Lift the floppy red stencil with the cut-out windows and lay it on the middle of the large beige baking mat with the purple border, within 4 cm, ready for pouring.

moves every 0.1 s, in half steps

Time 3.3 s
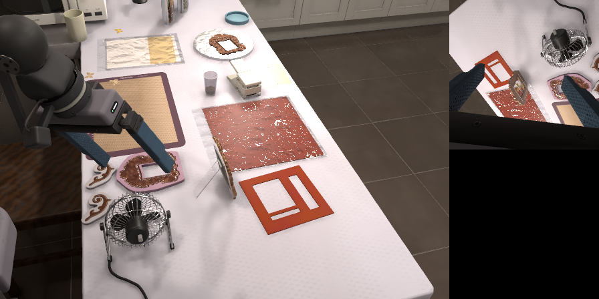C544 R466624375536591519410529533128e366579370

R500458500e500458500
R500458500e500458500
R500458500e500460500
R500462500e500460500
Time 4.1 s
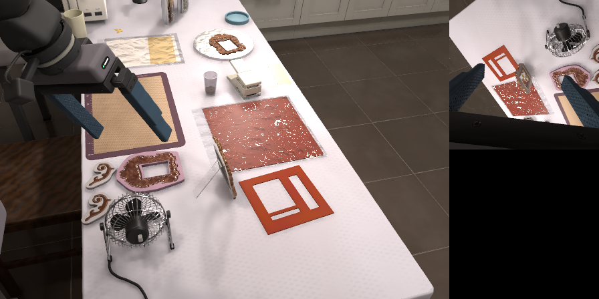C544 R466607375536591519410529533128e366561370

R500462500e500460500
R500468500e498460500
R500478500e496466500
R500490500
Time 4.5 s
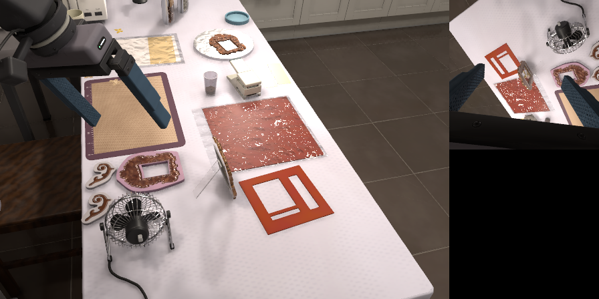C544 R466601375536591519410529533128e366553370

hold
hold
hold
hold
R519520509496488498460
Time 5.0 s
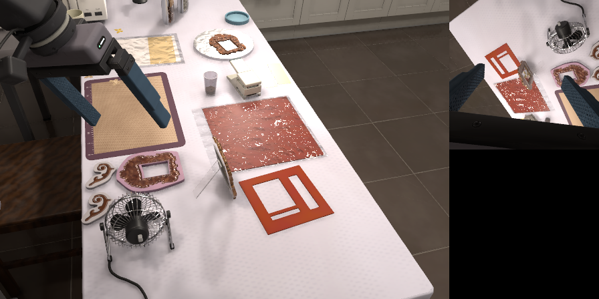C544 R466601375536591519410529533128e366553370

R539542516490476495460
R562566524483460491468
R576580529479448487500
R580588531475438486500
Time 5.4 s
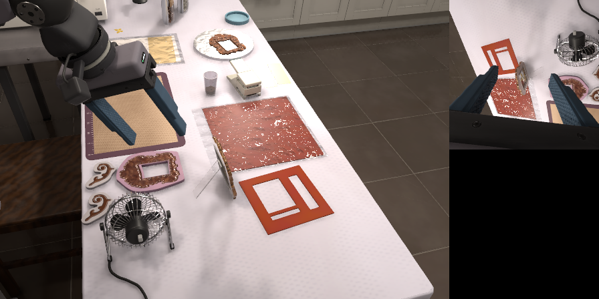C544 R478614380536591519407536504084e376554370

R582590533471432482500
R580586531471432480500
R576584531471432482500
R576584529471432482500
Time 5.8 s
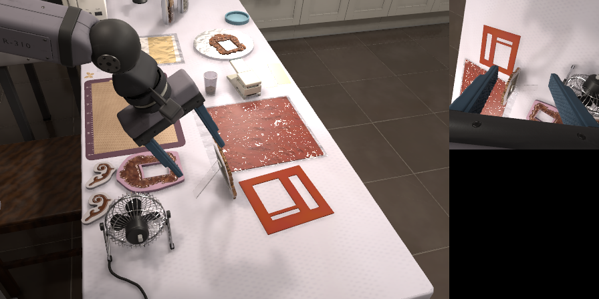C544 R493631386538591518420542456084e392558371

R576584529471432480500
R576584529469430480500
R576586529469430480500
R576588531469432480500
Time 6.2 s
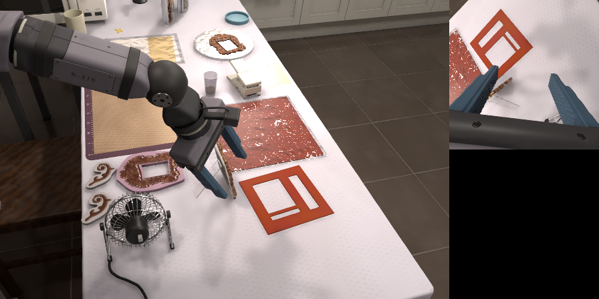C544 R511652393540590518466533412084e409568374

R578590531469434478500
R578592529469436478500
R578596529469440480500
R576598529473450482500
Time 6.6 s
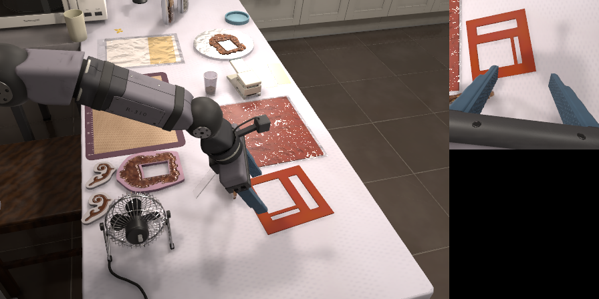C544 R527672400543588518515512402084e425584378

R576600529479460483500
R568594526489478487500
R558588522497494490500
R541564515
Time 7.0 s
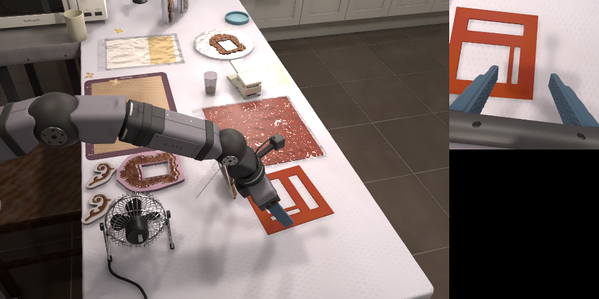C544 R541693406547586518534500406084e435608381

R525544508
R512520501
R504506500
hold
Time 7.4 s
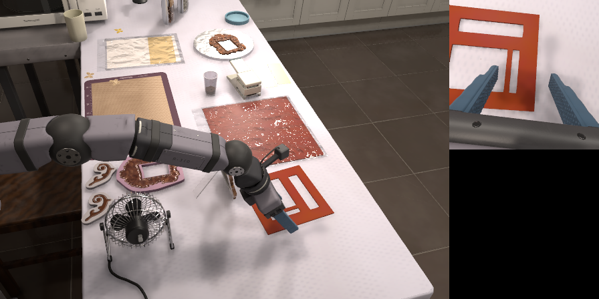C544 R544699407548586518534500406084e437617382

hold
R500500500
R498504500
R496508500
R496510500
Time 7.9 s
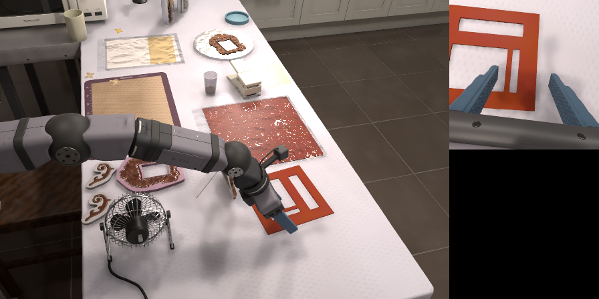C544 R544700407549586518533500406084e437617382

R496510500
R496512500
R496512500
R498512500
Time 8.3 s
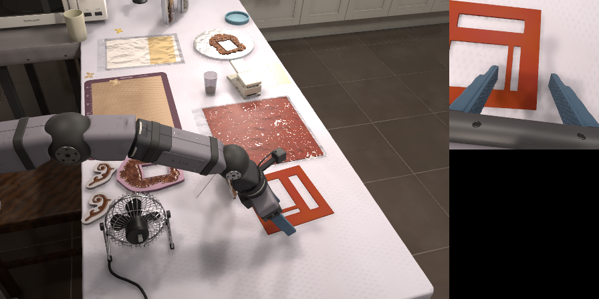C544 R543702407549586518533500406084e437617382

R498510500
R500512498
R500512498
R500512500
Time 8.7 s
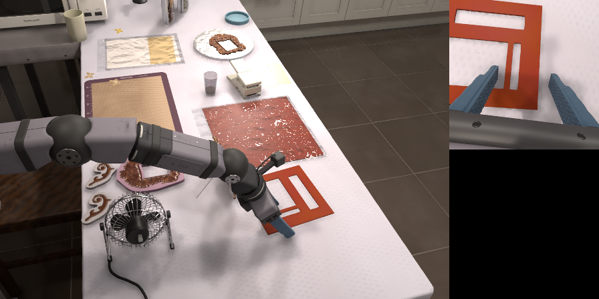C544 R543704406549586518533500406084e437618382

R500500500
hold
hold
hold
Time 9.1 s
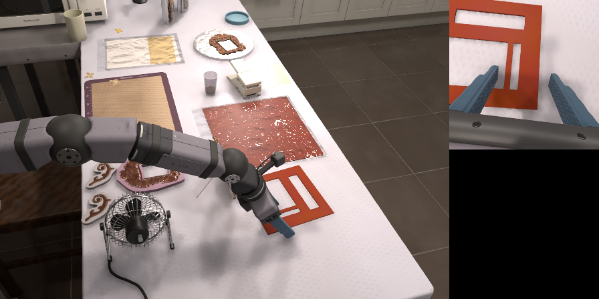C544 R543704406549586517533500406084e437618382

hold
hold
R500500500500500500460
R500500500500500500460
R500500500500500500460
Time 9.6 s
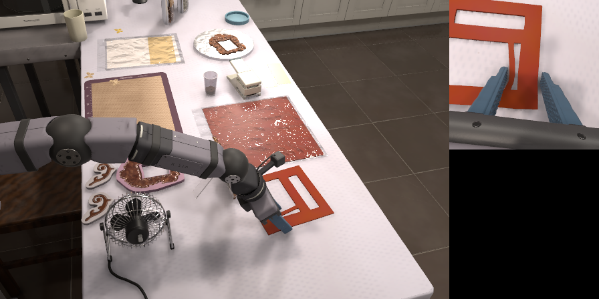C544 R543704406549586518533500406046e437618382

R500500502500500500490
R500500500500500500490
R500502500500500500490
R500502500498500500490
